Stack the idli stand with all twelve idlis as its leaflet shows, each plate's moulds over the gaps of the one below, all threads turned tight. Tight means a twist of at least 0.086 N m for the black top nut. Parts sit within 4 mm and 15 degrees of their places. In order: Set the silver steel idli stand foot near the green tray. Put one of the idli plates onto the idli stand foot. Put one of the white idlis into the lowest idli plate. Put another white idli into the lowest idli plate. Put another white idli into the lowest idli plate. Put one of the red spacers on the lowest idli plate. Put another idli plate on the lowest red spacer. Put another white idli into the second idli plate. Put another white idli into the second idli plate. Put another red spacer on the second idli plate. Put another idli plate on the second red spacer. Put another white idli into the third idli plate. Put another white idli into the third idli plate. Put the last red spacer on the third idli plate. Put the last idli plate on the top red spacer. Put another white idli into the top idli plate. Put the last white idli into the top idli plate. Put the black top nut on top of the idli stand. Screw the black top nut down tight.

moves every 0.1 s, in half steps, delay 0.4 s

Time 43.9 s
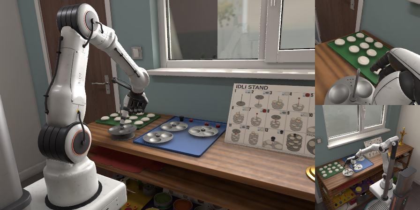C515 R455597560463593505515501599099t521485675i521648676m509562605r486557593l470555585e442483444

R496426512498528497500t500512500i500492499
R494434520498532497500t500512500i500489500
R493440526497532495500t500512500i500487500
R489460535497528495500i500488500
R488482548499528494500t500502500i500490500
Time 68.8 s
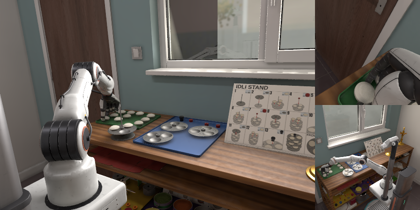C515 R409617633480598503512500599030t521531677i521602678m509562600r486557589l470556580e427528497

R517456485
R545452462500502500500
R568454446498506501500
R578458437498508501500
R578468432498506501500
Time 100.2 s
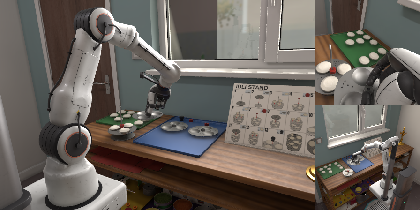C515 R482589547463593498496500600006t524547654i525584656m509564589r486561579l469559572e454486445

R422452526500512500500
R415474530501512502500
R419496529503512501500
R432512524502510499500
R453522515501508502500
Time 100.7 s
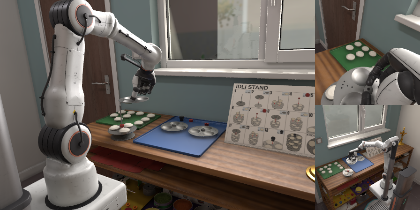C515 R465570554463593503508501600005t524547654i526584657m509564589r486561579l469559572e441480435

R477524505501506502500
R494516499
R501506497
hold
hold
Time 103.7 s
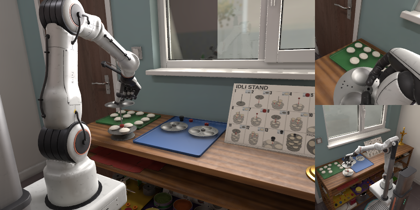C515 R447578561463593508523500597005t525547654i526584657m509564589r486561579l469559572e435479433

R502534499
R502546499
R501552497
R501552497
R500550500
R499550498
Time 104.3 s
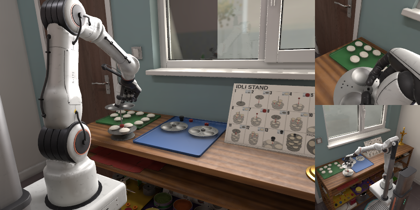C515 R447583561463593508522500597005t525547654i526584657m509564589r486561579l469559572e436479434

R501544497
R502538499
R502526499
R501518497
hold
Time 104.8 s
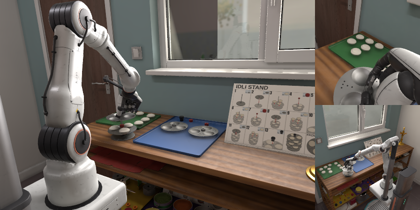C515 R447597561463593508522500597005t525547654i526584657m509564589r486561579l469559572e438481441

hold
hold
hold
hold
R500498500t501507497i501492496
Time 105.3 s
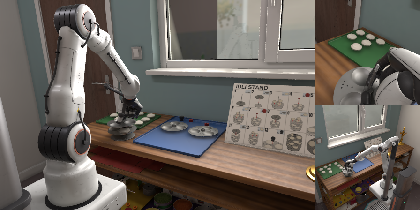C515 R447604561463593508523500597005t525547654i526584657m509564589r486561579l469559572e440483445

Rt501500500i500499500
Rt500499500i500501500
R501498497t500499500i500502500
Rt500499500i500502500
Rt500498500i500503500
Rt499491502i499509499m500498506r500498505l501498504
Rt499491500i499509499m500499508l500498504
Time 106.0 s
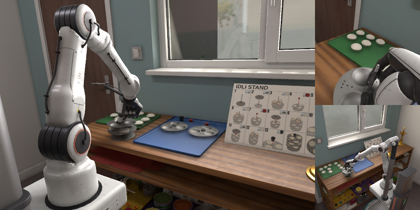C515 R447604561463593508523500597008t525545655i526584657m509564589r486561579l469559572e440483445

Rt499495501i498507500m500500508r500496506l501497508
Rt499498500i499502500m500500509r500498507
Rt499501499m500499507r500499506l501500504
Rt500501499m500499506r500501505l501500502
R501490497r500500503l500500503
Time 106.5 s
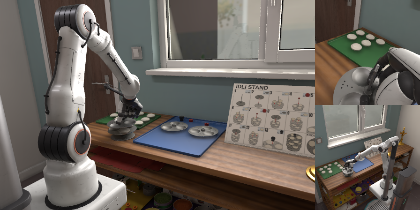C515 R447604561463593508523500597016t525540655i525592657m509563593r486559582l469558575e440483445

R501474497r500500503
R511452495l500500502
R527432490l501500501
R536432489
R531450490
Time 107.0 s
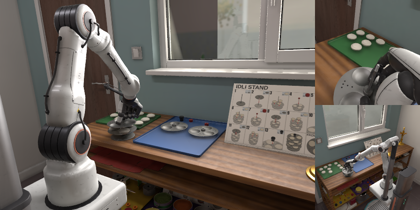C515 R447604561463593508523500597020t524537655i524595656m509562605r486557592l470556583e440483445

R520472494
R508488497
hold
hold
R501498497
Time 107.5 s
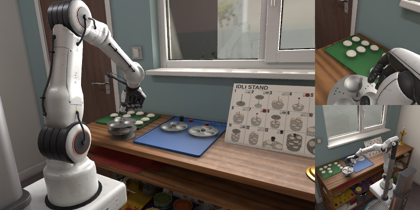C515 R453590559464593509523500597020t524537655i524595656m509562605r486557594l470556585e438480437

Rt500499502i499502503
Rt500492511i497513514
Rt500473521i497532521
Rt501462519i499543515
Rt498462509i501534504
Rt497475500i501514499
Ri501506498
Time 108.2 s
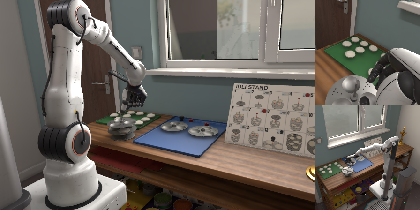C515 R454588559463593508523500597025t524535659i523600663m509562605r486557594l470556585e438480437

Rt499494498i500503499
hold
hold
R507500507500498500500t500507502i500491502
R517502523499496498500t500513502i500486502
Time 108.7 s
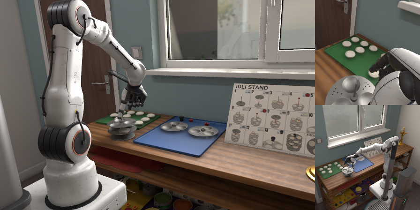C515 R454588559463593508523500597096t521487676i522646677m509562605r486557594l470556585e438480437

R523504547500492496500t500517501i500484501
R520506570500490496500i500488500
R506510581500488496500t500509500i500489500
R490512586500486493500t500511500i500488500
R476512586502488492500t500513500i500488500
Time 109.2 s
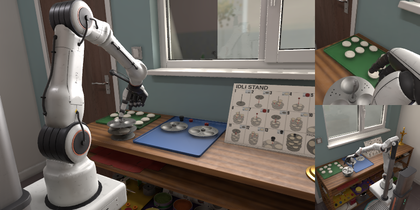C515 R456589561464593507521500598088t521491677i522639678m509562605r486557594l470556585e440481440

R463512584503488493500t500511500i500489500
R457512581503488493500t500510500i500495500
R453512579503488493500t500499500i500499500
R447512578504488495500t500507499i500491499m500500498r500500498l500500499
R445512574504486495500t500501500i500498500m499500500r499500500l500499500
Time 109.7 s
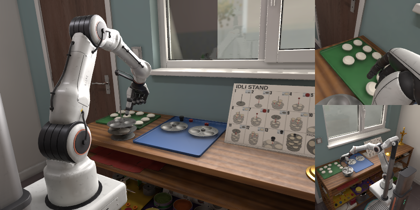C515 R456592583468595501509502600057t521512677i522618678m509562605r486557594l470556585e445490460

R445514574504486495500i500498500r500500501l500500501
R449520572506488494500t500501500i500503500m500500501r500500501l500500501
R453530567506488494500
R458536557504488495500
R473532536504492495500
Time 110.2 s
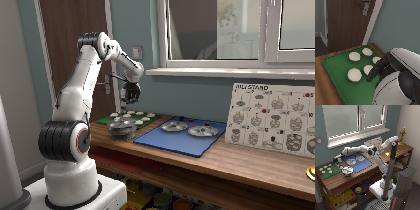C515 R444597605473596497496502600042t521521676i522607678m509562604r486557593l470555584e444503477

R488526515503496498500
R497510502
hold
R499496498503500501500
hold
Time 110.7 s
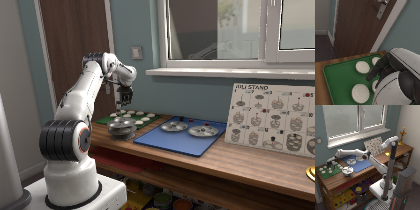C515 R433606621480598495484502599043t521522676i522610678m509562605r486557594l469555585e441520492

R501498497
R502500499
R500508507
R500518514
R499528513
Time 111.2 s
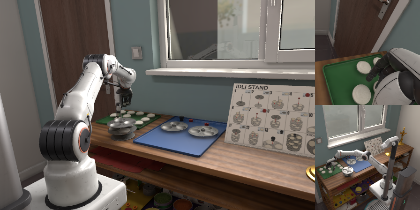C515 R432607622480598496484500599043t521522676i522610678m509562605r486557594l469555585e441521492

R500534504
R500532500
R501526497
R501512497
hold
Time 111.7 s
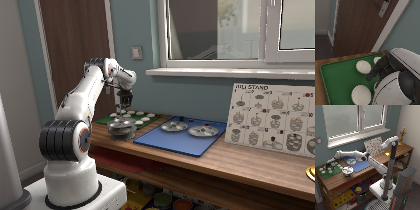C515 R432612625480598496484501599043t521522676i522610678m509562605r486557594l469555585e441526495

hold
hold
hold
Rt500506500i500496500
hold
Rt500505500i500496500
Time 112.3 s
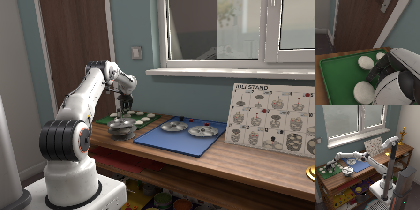C515 R432617625479598496484500599043t521522676i522610678m509562605r486557594l469555585e441528496

Rt500504500i500496500
Rt500504500i500496500
Rt500504500i500496500
Rt500501500i500499500
Rt500504499i500496499m500500497r500500497l501501497
Rm500499495r500500496l501501496
Rt500505500i500496500r500500496
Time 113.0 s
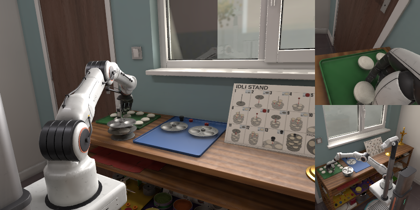C515 R432617625479598496484500599032t521530677i522604678m509562605r486557594l469555585e441528496

Rm500500495r500500496l501501496
Ri500496500m500500496r500500496
Rt501505499i501494499m500500496r500501496l500501497
R501488497m500501497r500501497l500501497
R501472497
R503450489500498500500t500505499m500501498r499502498
R505432471500492500500
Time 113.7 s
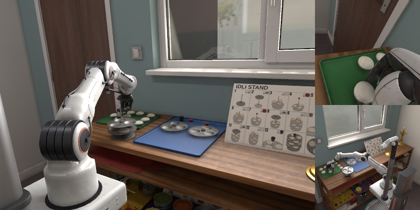C515 R432617625479598496484500599030t521531677i521603678m509561598r486557588l470557579e441528496

R511430453502482499500
R513444442500472500500
R516460436498464501500
R516470431498462501500
R515476429497462502500
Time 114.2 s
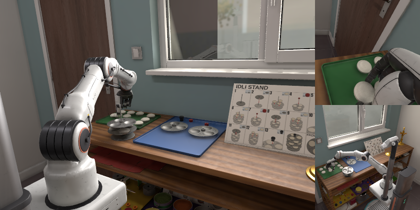C515 R433608622480598496481500598029t521532676i522602678m509563594r486559584l469558576e441522493

R515478427497462502500
R517482426496462500500
R516480424496462500500
R514480425497462502500
R516482424497462502500
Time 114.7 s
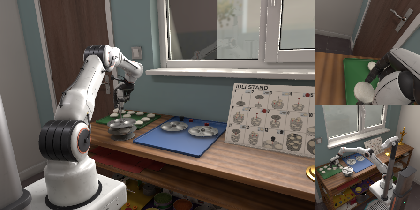C515 R436598607482598492455499590029t521532676i522602678m509562594r486559584l469558576e445512485

R515482427496464500500
R516482428496464500500
R513484438496468500500
R509490454496478500500
R505494473496486500500
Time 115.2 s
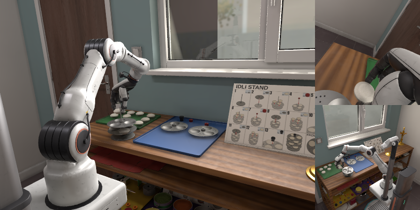C515 R441593586487598487425499566028t521532676i522601678m509562594r486559584l469558576e448506479

hold
R502500496
hold
hold
hold
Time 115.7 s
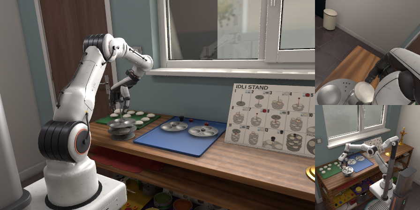C515 R444589572491598483412499547028t521532676i522601678m509562594r486559584l469558576e449503476

R500506496
R500516496
R499526498t501504500i499497500
R499532498
R501528497
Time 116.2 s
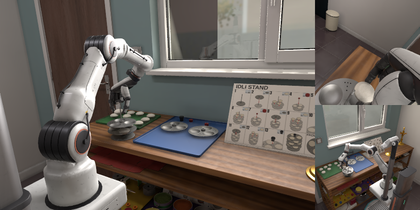C515 R444590572490598482411500546028t521532676i522601678m509562594r486559584l469558576e450504477

R501520497t501505499i501495499
hold
hold
R501496497
hold
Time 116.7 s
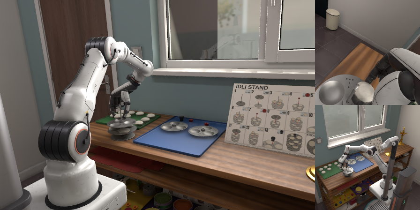C515 R443596572490598481411500546028t522533676i521602678m509562594r486559584l469558576e450506478

Rt500503500i500496500
R501498497t500501500i500499500
Rt500499500i500501500l500500501
Rt500499500i500502500l500500501
Rt500498500i500502500l501500500
Rt500497500i500502500l501500499
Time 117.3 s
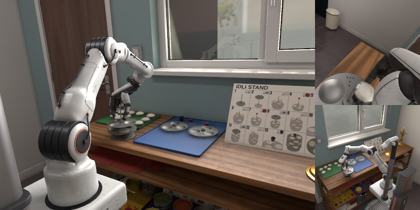C515 R444598572491598482411500546027t522533676i521601678m509562594r486559584l469558576e450506478

Rt500494500i500505500m500500502r500499501l501499501
Rt500492500i500507500m500499506r500500503l501498504
Rt500493500m500500508r500500503l501498505
Rm500500508r500500503l501499506
Rr500500503l501499503
Rm500500503r500500503l500500503
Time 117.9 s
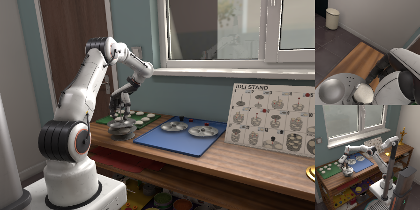C515 R444598572490598482411500546034t522529676i521605678m509562594r485559584l469558576e450506478

R501494497r500500503l500500502
R501480497r500500503
R501466502500502500500r500499502
R502464518500512500500r500499502
R501472535500524500500
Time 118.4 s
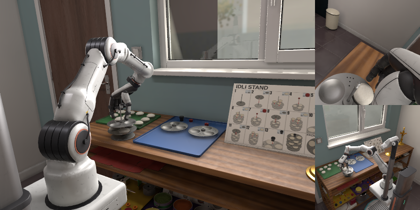C515 R444598572490598482411500546043t522522676i521610678m509562604r486559589l470556583e450506478

R499482543500532500500r500499501
R500490542500534500500
R500492542502536499500
R500494542503538501500
R500496542503538501500
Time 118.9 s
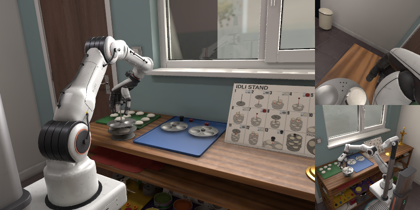C515 R444591576489598482416500554043t522522676i521611678m509562605r486558593l469556585e450505478

R500498542504538500500
R499500543503538498500
R498504542503538498500
R499506540503538498500
R499508540504538500500
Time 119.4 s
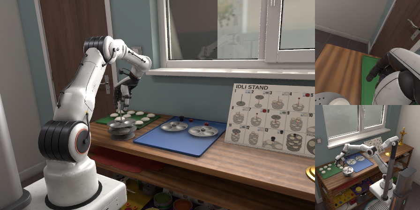C515 R443590589483597486439501579043t522522676i521611678m509562605r486557594l469556585e449505478

R499510540504538500500
R499512540503538498500
R498512539503538498500
R497514540502538499500
R498516539502538499500
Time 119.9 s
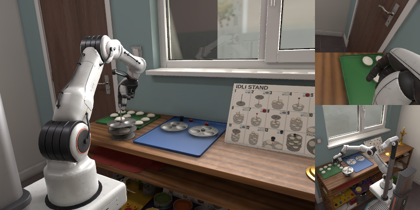C515 R443592601479598493470501595043t522522676i521611678m509562605r486557594l469556585e445504478

R498516539502538496500
R500516538502538496500
R498516539503538498500
R498520539503538498500
R497518537501538497500
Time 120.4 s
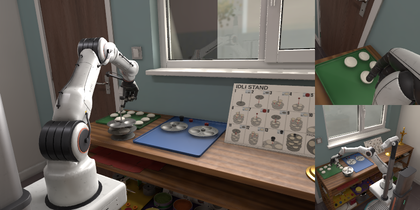C515 R443596613478598500505501600043t522522676i521611678m509562605r486557594l469556585e442506481

R497518537501538497500
R497518537502536496500
R496520535501536497500
R497520533501534497500
R500514526502526496500
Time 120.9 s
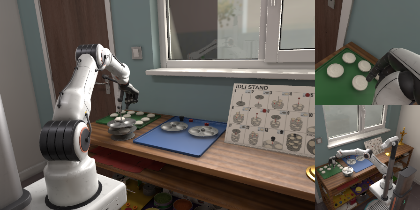C515 R442601624480598507540501592043t522522676i521611678m509562605r486557594l469556585e437512487

R499508517502520496500
R500502507
hold
R501498497
R500498496500500500500
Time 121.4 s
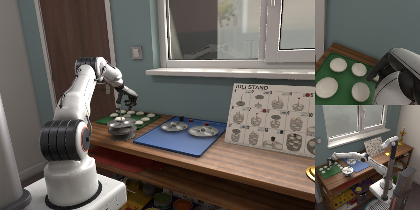C515 R442607634484598513566501575043t522522676i521611678m509562605r486557594l469556585e432524495

hold
R502498499
R508506505500504500500
R514516510500508500500
R510528508500506500500
R505534504
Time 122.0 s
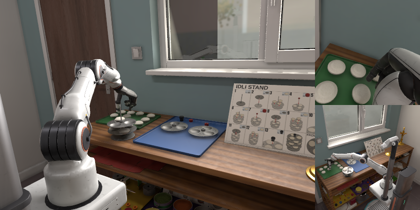C515 R442608635485598514569500572043t522522676i521611678m509562605r486557594l469556585e431527496

R502534499
R501526497
R501514497
hold
hold
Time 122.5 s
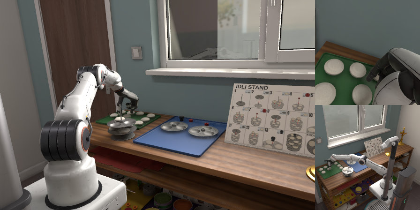C515 R444613638486598514572500569043t522522676i521611678m509562605r486557594l469556585e431533499

hold
hold
Rt500504500i500497500
Rt500506500i500495500
Ri500495500
Rt499505500i500495500
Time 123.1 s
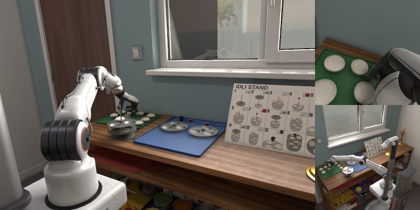C515 R444617638486598515572500569043t522522676i521611678m509562605r486557594l469556585e431534500

Rt499504500i500495500
Rt500504500i500495500
Rt500501500i500498500
Rt501504499i501495499m500500497r500500497l501500497
Rm500500495r500500496
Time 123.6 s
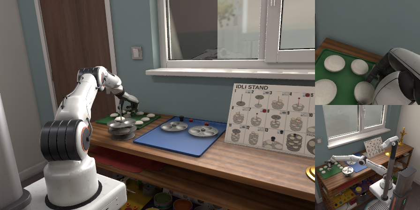C515 R444617638486598515572500569034t521529677i521605678m509562605r486557594l469556585e431534500

Rt500506499i500495499r500500496l501501496
Rm500500495r500500496l501501496
Rm500500496r500500496
Rm500500496r500501496l500501497
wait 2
Ri501495500m500501498r500502498l500500499
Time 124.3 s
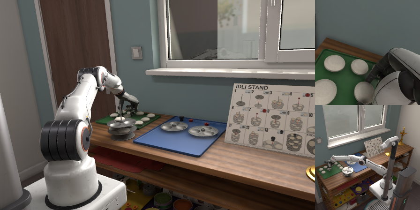C515 R444618638486598515572500569031t521530676i521602678m509562599r486557589l470557580e431534500

R500496496
hold
hold
R501496497t500505500i500495499
hold
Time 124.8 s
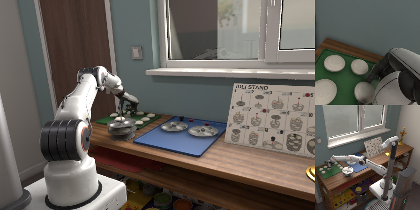C515 R444618638486598515572500569030t521531676i521602678m509563594r486559584l469558577e431534500

R501488497
R501472497
R504452481500502500500
R507438451500506500500
R511432427500510500500
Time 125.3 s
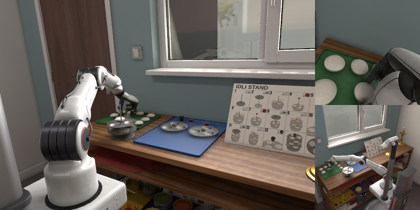C515 R444617637486598515572500569029t521532677i521600678m509563594r486559584l469557576e431534499

R512434414500512500500t501506499i501495499
R514442409498512501500
R513444404497512499500
R513444404497512499500
R513444404496514500500
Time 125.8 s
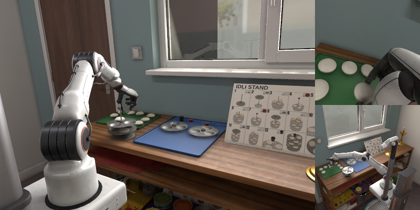C515 R446603627486598517576499565028t521532677i521600678m509563594r486559584l469557576e431518491

R514444406496514500500
R513444407496512500500
R511444404496512500500
R511444404497514499500
R507444406497514499500
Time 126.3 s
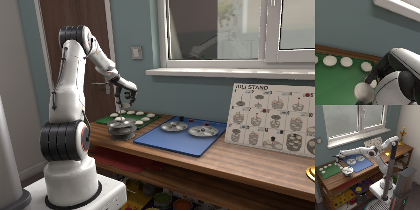C515 R449588602488597519583499556027t522533677i522600678m509563594r486559584l469557576e430495470

R504444405496514500500
R500444406496512500500
R493444405496512500500
R477454411496514500500
R453476425496514500500
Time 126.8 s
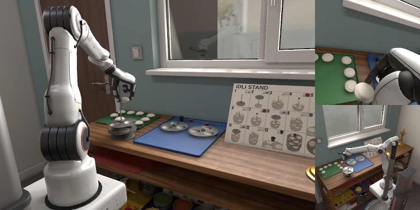C515 R452573577491597521589499545027t522533677i522600678m509563594r486559584l469557576e430483447

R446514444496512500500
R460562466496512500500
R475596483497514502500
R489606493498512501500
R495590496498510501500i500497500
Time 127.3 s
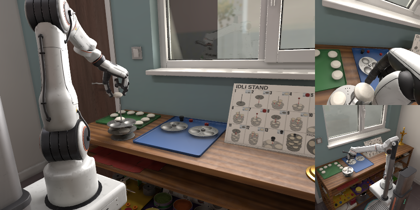C515 R445562555493597521594499534027t522533677i522600678m509563594r486559584l469557576e429478425

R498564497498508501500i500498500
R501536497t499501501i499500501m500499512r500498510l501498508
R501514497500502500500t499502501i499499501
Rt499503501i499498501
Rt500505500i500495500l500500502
